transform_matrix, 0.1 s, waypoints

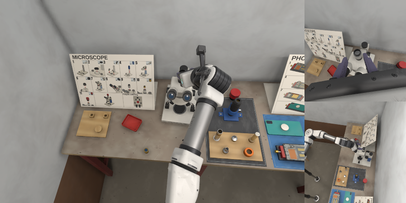R 855 180 336, 73 13 -67, 18 -98 0, 47. Base. Camera 391 339 924, 53 -1 -85, -16 -98 -8
matrix: 0.658 0.176 0.733 0.855 0.114 -0.984 0.134 0.180 0.745 -0.005 -0.667 0.336; gripper: 0.047
base: 0.000 0.000 0.000

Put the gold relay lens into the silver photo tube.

matrix: 0.675 0.256 0.692 0.761 0.173 -0.967 0.188 0.228 0.717 -0.007 -0.697 0.334; gripper: 0.052
base: 0.000 -0.001 0.000
